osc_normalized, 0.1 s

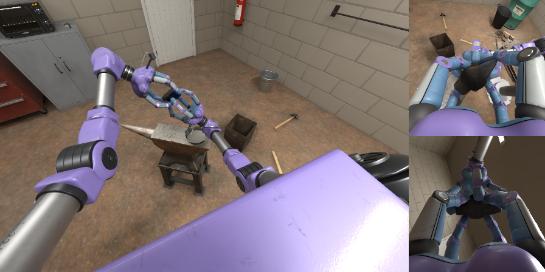R 683 -144 365, 32 58 75, 1 -79 61, 55, tips 0 -38 181, 36 0 180, 0 37 180, -39 1 181. L 683 -138 379, -28 -74 -61, -62 -35 70, 107, tips 0 61 177, 31 -2 177, 0 -66 178, -35 -3 177. Camera 89 -31 823, 56 -26 -79, -42 -91 0

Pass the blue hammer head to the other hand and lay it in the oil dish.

[0.000, 0.000, 0.000, 0.000, 0.000, 0.000, 0.61, 0.000, 0.062, -0.037, -0.078, 0.002, -0.053, -0.001, -0.082, -0.057, 0.084, -0.004, -0.058, 0.000, 0.000, 0.000, 0.000, 0.000, 0.000, 0.05, 0.000, 0.000, 0.000, 0.000, 0.000, 0.000, 0.000, 0.000, 0.000, 0.000, 0.000, 0.000]
